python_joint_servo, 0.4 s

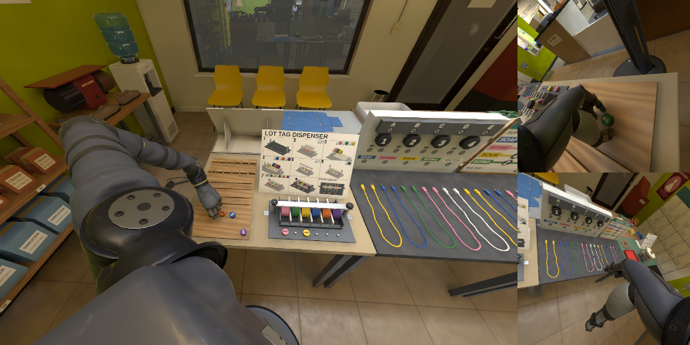R joints 110 54 -73 103 -99 95 -133, 532 -255 505, 0 0 -100, 100 0 0, 96, tips 15 -12 123, 21 106 124, 4 106 125, -13 107 122, -28 104 102. L joints 68 94 -119 91 136 -57 -131, 234 488 26, 0 0 -100, 10 99 0, 22, tips 15 -21 124, 15 -72 126, 6 -43 74, -10 -40 66, -22 -39 60. Torso joints 767. Base. Head 46 45. Camera 106 58 680, 49 50 -71, 72 -70 0
right.servo_j([1.921, 0.950, -1.272, 1.800, -1.724, 1.664, -2.323])
right.gripper.move(0.096)
right.move_thumb(0.015, -0.012, 0.123)
right.move_index(0.021, 0.106, 0.124)
right.move_middle(0.004, 0.106, 0.125)
right.move_ring(-0.013, 0.107, 0.122)
right.move_little(-0.028, 0.104, 0.102)
left.servo_j([1.194, 1.634, -2.073, 1.581, 2.381, -0.987, -2.288])
left.gripper.move(0.022)
left.move_thumb(0.015, -0.021, 0.124)
left.move_index(0.015, -0.072, 0.126)
left.move_middle(0.006, -0.043, 0.074)
left.move_ring(-0.010, -0.040, 0.066)
left.move_little(-0.022, -0.039, 0.060)
torso.move(0.767)
base.move(0.000, 0.000, 0.000)
head.move(0.802, 0.794)

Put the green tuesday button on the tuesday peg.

left.servo_j([1.195, 1.635, -2.073, 1.582, 2.379, -0.986, -2.287])
left.gripper.move(0.013)
left.move_thumb(0.016, -0.030, 0.123)
left.move_index(0.016, -0.064, 0.125)
left.move_middle(0.006, -0.043, 0.072)
left.move_ring(-0.010, -0.040, 0.064)
left.move_little(-0.021, -0.039, 0.059)
head.move(0.799, 0.794)
